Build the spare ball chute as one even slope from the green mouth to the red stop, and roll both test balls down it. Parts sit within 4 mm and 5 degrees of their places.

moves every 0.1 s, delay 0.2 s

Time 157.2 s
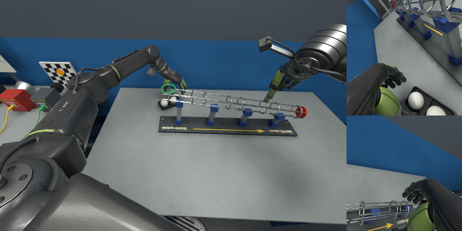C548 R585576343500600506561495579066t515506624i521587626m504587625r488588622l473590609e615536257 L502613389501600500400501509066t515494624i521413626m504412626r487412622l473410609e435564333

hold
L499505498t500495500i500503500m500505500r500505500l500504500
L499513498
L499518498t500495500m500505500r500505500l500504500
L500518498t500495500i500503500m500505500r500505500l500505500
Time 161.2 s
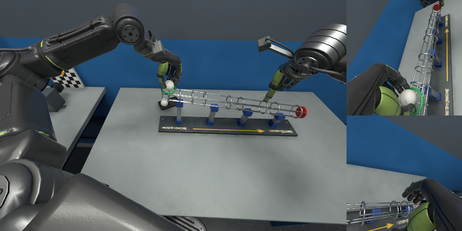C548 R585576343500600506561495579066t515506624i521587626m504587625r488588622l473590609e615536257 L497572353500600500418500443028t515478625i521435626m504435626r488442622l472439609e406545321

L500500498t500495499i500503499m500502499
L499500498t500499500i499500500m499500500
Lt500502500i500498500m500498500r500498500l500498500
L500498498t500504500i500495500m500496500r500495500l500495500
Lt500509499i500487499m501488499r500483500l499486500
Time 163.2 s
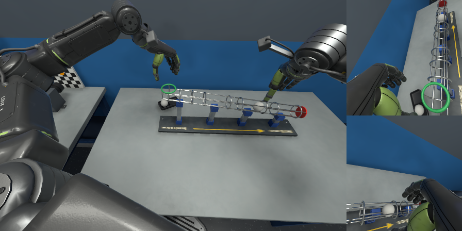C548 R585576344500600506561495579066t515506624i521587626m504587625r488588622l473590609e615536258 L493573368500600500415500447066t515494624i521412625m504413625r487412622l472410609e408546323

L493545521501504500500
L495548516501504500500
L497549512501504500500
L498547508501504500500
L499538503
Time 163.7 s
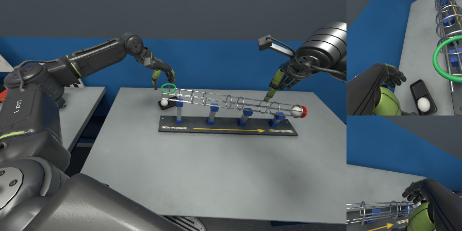C548 R585575343500600506561495579066t515506624i521587626m504587625r488588622l473590609e615536257 L489597382500600500411500454066t515494624i521412625m504413625r487412622l472410609e409554324

L500526500501501500500
L500512499
L500503498500500500500
hold
hold
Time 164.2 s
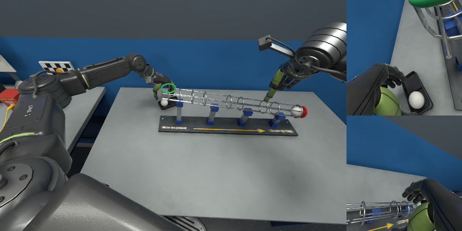C548 R585575343500600506561495579066t515506624i521587626m504587625r488588622l473590609e615536257 L489612384500600501409501458066t515494624i521412625m504413625r487412622l472410609e411561324

L501505499t500494500i500505500m500505500r500505500l500504500e502499501
L501513498
L501517498t500494500m500505500r500505500l500504500
L501518498t500495500i500505500m500505500r500505500l500504500
L501514498t500496500i500505500m500505500r500505500l500505500
L500509498t500496500i500505500m500505500r500505500l500505500
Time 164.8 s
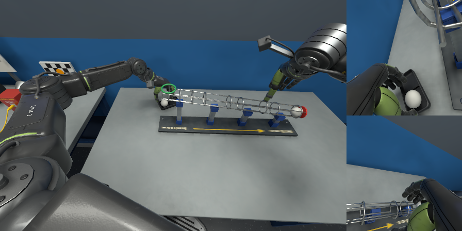C548 R585575343500600506561495579066t515506624i521587626m504587625r488588622l473590609e615536257 L489618384500600500410500457057t515489624i521417625m504417625r487417622l472414609e411562324

Lt500496500i500505500m500505500r500505500l500505500
L500500499t500496500i500505500m500505500r500505500l500505500
Lt500496500i500505500m500505500r500505500l500505500
Lt500496500i500505500m500505500r500505500l500505500
Lt500496500i500505500m500505500r500505500l500505500
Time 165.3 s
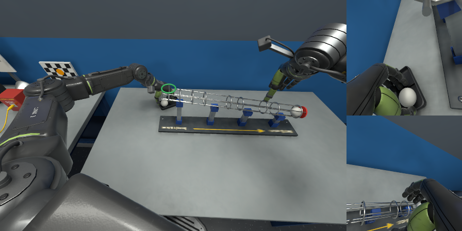C548 R585575343500600506561495579066t515506624i521587626m504587625r488588622l473590609e615536257 L489623383500600500410500457043t515483624i521424626m504425625r488424622l473422609e412564324

Lt500496500i500506500m500505500r500505500l500505500
Lt500501500i500506500m500501500r500505500l500505500
Lt500498500i500501500r500506500l500506500
Lt500493499i500502499m500501499r500504500l500504500
Lt501487498i499503499m500503499
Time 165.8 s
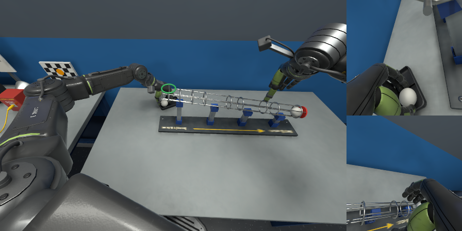C548 R585575343500600506561495579066t515506624i521587626m504587625r488588622l473590609e615536257 L489622383500600500410501457034t515480624i521431626m504431626r488432622l473430609e412564324

Lt500493499i499502499m500502499
Lt500494499i500504499
L500497499m500503499
L500488499t500493499i500506499m500504499r500502500l500502500
L501476499
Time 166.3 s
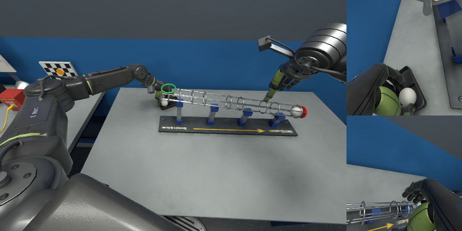C548 R585575343500600506561495579066t515506624i521587626m504587625r488588622l473590609e615536257 L489623383500600500410501457032t515478624i521430625m504430625r488436622l473433609e412564324

L501464497500496500500
L502456495500491500500
L502450493500487500500t501491498e495480499
L503446490500485500500t501490498i500505499e494477498
L504445485500484500500t501489498m500503500
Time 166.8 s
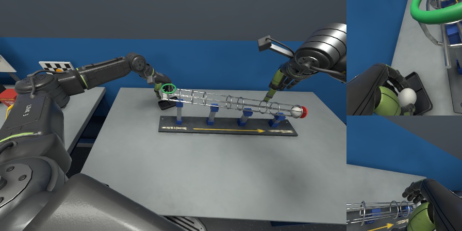C548 R585575343500600506561495579066t515506624i521587626m504587625r488588622l473590609e615536257 L489609383500600500412501452031t515478624i521432625m504432625r488438622l473435609e410559323

L505447482499484500500i500506499m500504499
L506447478500484500500t501489498i500507499m500505499l500501500
L507450473500484501500r500501500
L509454468499484501500
L511461463499485500500e508479503
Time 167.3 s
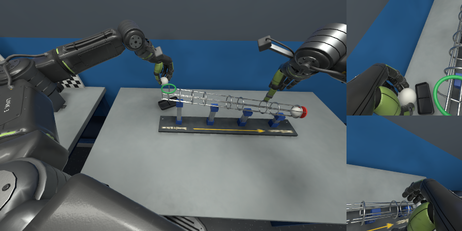C548 R585575343500600506561495579066t515506624i521587626m504587625r488588622l473590609e615536257 L491581375500600501430501428030t515477624i521432626m504432625r488438622l473436609e407548322

L511478459500485500500
L510497459500486501500
L507512473499490501500
L503518488499495500500
L501513497
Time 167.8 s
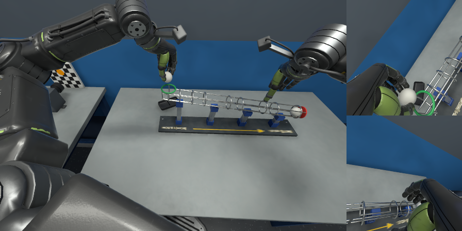C548 R585576343500600506561495579066t515506624i521587626m504587625r488588622l473590609e615536258 L495567356499600502454501411029t515477624i522433626m504432625r488439622l473436609e410540324

L500504499
hold
hold
L501501498t500491498i499505498m500503499
L502503499t500497500i500502500m500501500
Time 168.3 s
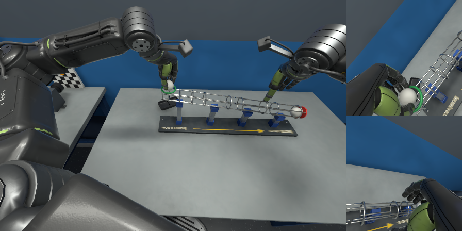C548 R585576343500600506561495579066t515506624i521587626m504587625r488588622l473590609e615536257 L496572353499600501458500409029t515477624i522433626m504432625r488439622l473436609e411542324

Lt500501500i500499500m500499500r500499500l500499500
Lt500503500i500497500m500497500r500496500l500496500
L500498499t500505500i500495500m500495500r500494500l500494500
L500497499t500511500i500487500m500489500r500483500l499483500
Lt500507500i500490500l500485500
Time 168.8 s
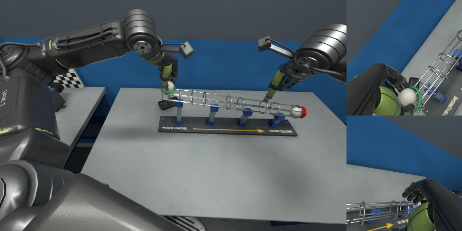C548 R585576343500600506561495579066t515506624i521587626m504587625r488588622l473590609e615536257 L496573353499600500458500409032t515479624i521431626m504431626r488437622l473435609e411542324

L501496498t500504500i500494500
L500487498m500498500r500496500
L497478499500499500500t500499500
L484475502500495500500
L469477506500490500500
